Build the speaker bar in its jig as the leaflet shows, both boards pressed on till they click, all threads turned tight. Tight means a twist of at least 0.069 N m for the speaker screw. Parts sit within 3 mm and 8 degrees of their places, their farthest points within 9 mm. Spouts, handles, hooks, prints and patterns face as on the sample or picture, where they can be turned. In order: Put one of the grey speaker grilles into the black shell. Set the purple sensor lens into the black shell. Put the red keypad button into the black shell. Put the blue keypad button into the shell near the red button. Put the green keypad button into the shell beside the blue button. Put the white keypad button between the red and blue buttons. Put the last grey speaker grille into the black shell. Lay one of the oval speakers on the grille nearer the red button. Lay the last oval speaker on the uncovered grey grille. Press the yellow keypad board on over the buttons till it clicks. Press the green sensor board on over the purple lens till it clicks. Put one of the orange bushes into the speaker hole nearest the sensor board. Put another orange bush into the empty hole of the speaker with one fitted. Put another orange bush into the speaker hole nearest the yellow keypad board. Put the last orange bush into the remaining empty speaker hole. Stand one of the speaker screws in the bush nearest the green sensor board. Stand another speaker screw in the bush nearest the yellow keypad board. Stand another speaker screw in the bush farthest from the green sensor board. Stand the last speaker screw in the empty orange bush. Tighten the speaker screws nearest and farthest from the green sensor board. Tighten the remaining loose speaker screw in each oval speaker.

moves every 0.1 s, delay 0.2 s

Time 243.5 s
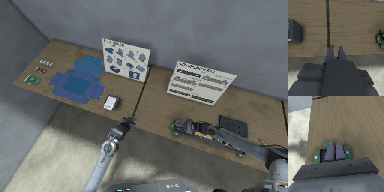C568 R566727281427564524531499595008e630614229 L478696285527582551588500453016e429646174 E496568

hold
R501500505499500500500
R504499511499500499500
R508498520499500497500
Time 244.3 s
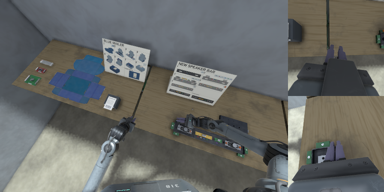C568 R570726290431569522531500595008e630613233 L478696285527582551588500453016e429646174 E496568

R511504508493500477500
R511504506492500475500
R511504505491500474500
R511504505491500474500
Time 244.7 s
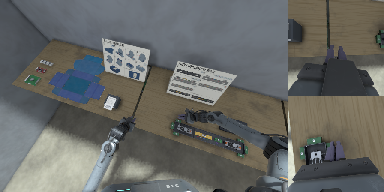C568 R574727295454587515531500595008e630610239 L478696285527582551588500453016e429646174 E496568

R511504505491500474500
R512504505491500473500
R512504506491500473500
R511504506491500474500
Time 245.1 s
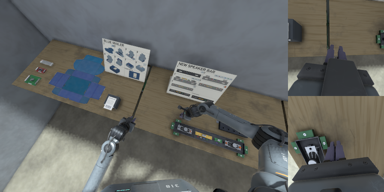C568 R580729297491600503531500595008e624611248 L478696285527582551588500453016e429646174 E496568

R509504505492500476500
R507505503494500481500
R505507502496500487500
R503510500497500493500
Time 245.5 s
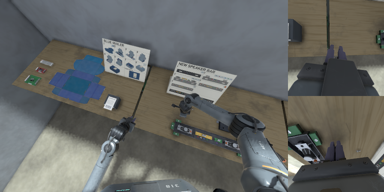C568 R584730300528596491531500595008e608618262 L478696286527582551588500453016e429646174 E496568

R501511500
R500510499
R500506499
R500503500
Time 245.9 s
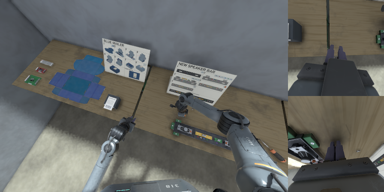C568 R586734300536592488531500595008e598621266 L478696285527582551588500453016e429646174 E496568

hold
hold
R500500500
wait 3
R500500500500500500516
hold
hold
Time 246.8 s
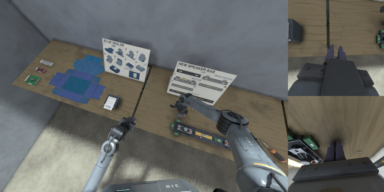C568 R586735300536592488531500595008e597622266 L478696285527582551588500453016e429646174 E496568

hold
hold
hold
hold
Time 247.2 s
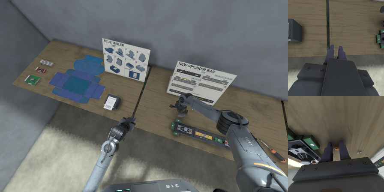C568 R586735300536592488531501595024e597622266 L478696285527582551588500453016e429646174 E496568

hold
R499491500501500502500
R499481499502500504519
R500476494502500506500
R497478484502500508500
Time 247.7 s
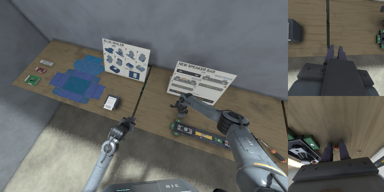C568 R585734300535593488531500595024e599621266 L478696285527582551588500453016e429646174 E496568

R492487469503500512500
R489497457505500514500
R488502450505500515500
R487501451504500515500
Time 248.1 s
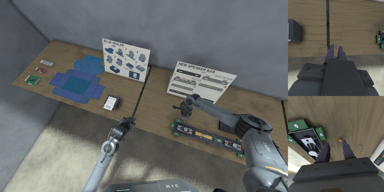C568 R584725293523597493531500595043e614615258 L478696286527582551588500453016e429646174 E496568

R490500464503500512500
R494501478502500508500
R497501490
hold
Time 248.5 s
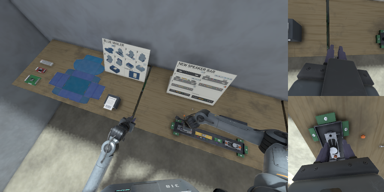C568 R579725273503600499531500595043e628609243 L478696285527582551588500453016e429646174 E496568

hold
hold
R497505501500501500511
R493510502
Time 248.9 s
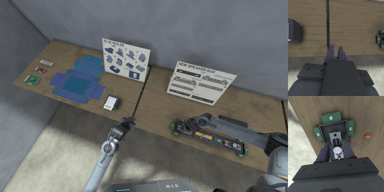C568 R578725271500600500531500595043e630608241 L478696285527582551588500453016e429646174 E496568

R491512502
R492510501
R496506501
hold
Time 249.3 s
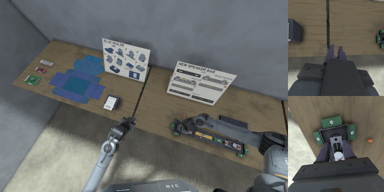C568 R575729271500600500532500595046e627611243 L478696285527582551588500453016e429646174 E496568

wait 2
R500501500
R500503500
R500505499
R501506499
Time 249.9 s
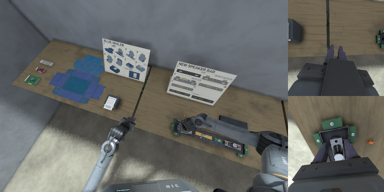C568 R575731272500600500532500595054e626613243 L478696285527582551588500453016e429646174 E496568

R501507500
R500507500
R499505500
R500503500
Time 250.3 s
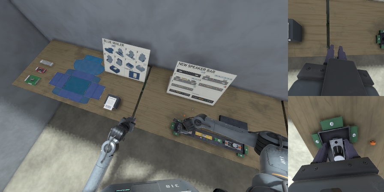C568 R575733271500600500531500595054e625614243 L478696285527582551588500453016e429646174 E496568

hold
hold
hold
R499501500
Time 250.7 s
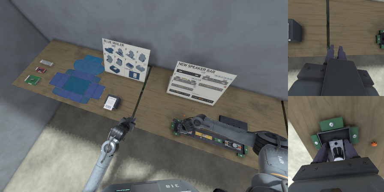C568 R575734272500600500532500595054e624614243 L478696285527582551588500453016e429646174 E496568

R498501501
R496501502
R495501502
R494501502500500500500
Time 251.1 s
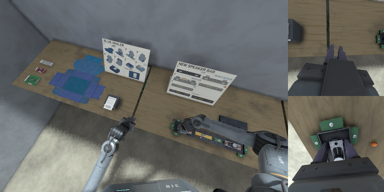C568 R574734272500600500532500595054e624615243 L478696285527582551588500453016e429646174 E496568

R494501503
R494501503
R494501502
R495501501
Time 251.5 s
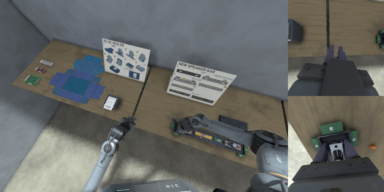C568 R572735273500600500532500595054e623616244 L478696285527582551588500453016e429646174 E496568

R497501500
hold
hold
hold
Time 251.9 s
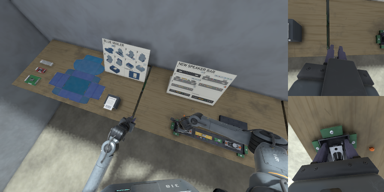C568 R570735274500600500532500595054e622617245 L478696285527582551588500453016e429646174 E496568

R499500500
R498500500
R496501500
R496501500
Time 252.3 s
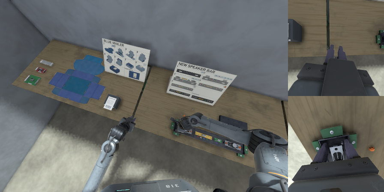C568 R570735274500600500532500595054e622617245 L478696285527582551588500453016e429646174 E496568

R495501500
R494501500
R495501499
R497501499
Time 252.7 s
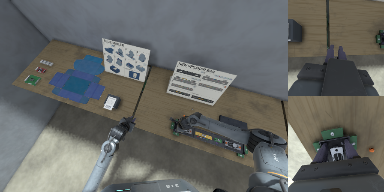C568 R569735274500600500532500595054e621617246 L478696285527582551588500453016e429646174 E496568

hold
hold
hold
R500497499
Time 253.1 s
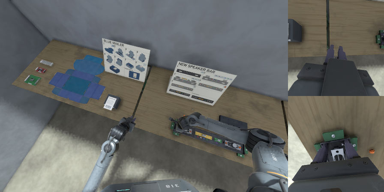C568 R568735274500600500532500595054e620618246 L478696285527582551588500453016e429646174 E496568

R500494499
R501491501500500501500
R501490501501500502500
R500492501502500507500
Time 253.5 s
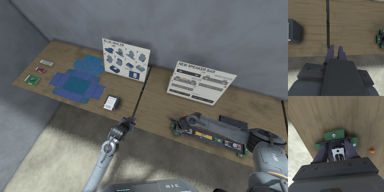C568 R568733274500600500532500595054e621617246 L478696285527582551588500453016e429646174 E496568

R499496502504500513500
R499498503506500519500
R498497504508500523500
R498496505509500525500
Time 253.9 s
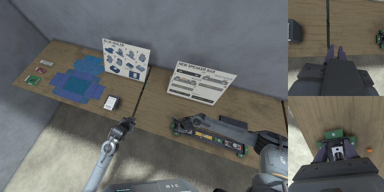C568 R568730275489599503532500595054e626613242 L478696285527582551588500453016e429646174 E496568

R498496505509500525500
R498497505508500524500
R498497505508500522500
R499497504506500517500
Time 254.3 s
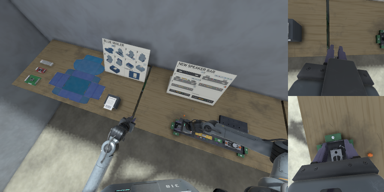C568 R567729276460591513532500595054e632608234 L478696285527582551588500453016e429646174 E496568

R499498502504500511500
hold
hold
hold
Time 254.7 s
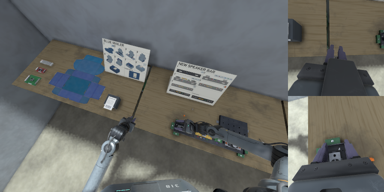C568 R566727278435573522531500595054e632610231 L478696285527582551588500453016e429646174 E496568

hold
R501501500500505501460
R502501501500510501460
R503501502500518501460
R503501505501525501500
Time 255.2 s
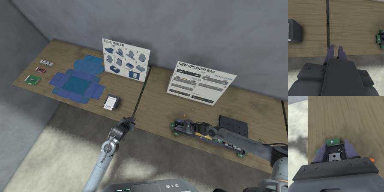C568 R566728279434571524534500594054e632610230 L478696286527582551588500453016e429646174 E496568

R503501504501527501500
R503501504501524502472
R503502504501517501500
R502502502501509500500
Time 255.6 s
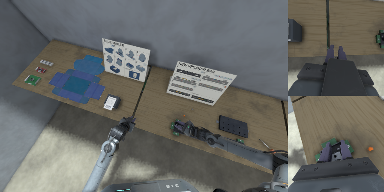C568 R567728280443571542559500581031e632612223 L478696285527582551588500453016e429646174 E496568

hold
hold
hold
R499501500
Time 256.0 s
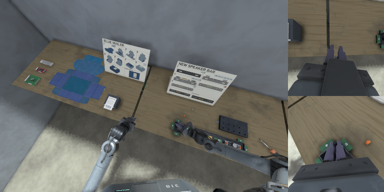C568 R568729281452570554575500566010e631614220 L478696285527582551588500453016e429646174 E496568

R499503500
R499506500
R500507500
R500506500
R500504501
